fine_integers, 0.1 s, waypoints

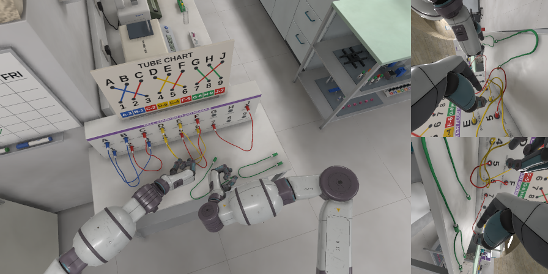R 706 -160 958, 24 -84 -49, 97 24 6, 7, tips 21 39 153, 24 78 155, 9 55 93. L 803 27 1012, 83 -25 -51, 25 97 -6, 8, tips 21 -38 153, 23 -78 155, 9 -54 93. Base. Camera 427 47 2002, 42 -13 -90, -29 -96 0
70560,-16013,95756,13645,16870,-7304,727,2134,3857,15284,2360,7775,15466,890,5471,9284,80343,2680,101158,2301,20954,-2168,754,2145,-3805,15317,2347,-7789,15493,867,-5408,9296,0,0,0

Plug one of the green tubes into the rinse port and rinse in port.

70479,-16518,93837,13839,16826,-7372,766,2143,3832,15327,2377,7803,15497,887,5470,9273,80297,2644,101199,2255,20918,-2176,751,2147,-3816,15317,2339,-7778,15492,866,-5404,9340,-5,-9,-1
